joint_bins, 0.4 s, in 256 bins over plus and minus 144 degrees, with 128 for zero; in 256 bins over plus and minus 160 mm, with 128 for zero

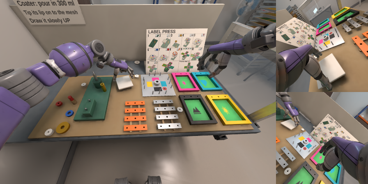R joints 68 65 -12 120 72 -91 20, 480 -302 228, 0 0 -100, 97 25 -1, 39, tips 15 20 124, 24 74 125, 6 73 125, -10 40 66. L joints 104 27 -77 62 100 -61 -46, 628 71 72, 0 0 -100, -30 95 0, 96, tips 15 12 123, 23 -106 124, 6 -106 125, -10 -40 66. Torso joints 389. Base. Head -3 50. Camera 177 -3 464, 65 -3 -76, -4 -100 0

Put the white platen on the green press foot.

128 128 128 128 128 128 128 104 128 128 128 128 128 128 128 128 128 128 128 128 126 127 128 127 128 129 126 247 128 124 129 128 134 129 128 132 128 128 128 128 128 128 128 128 128 128
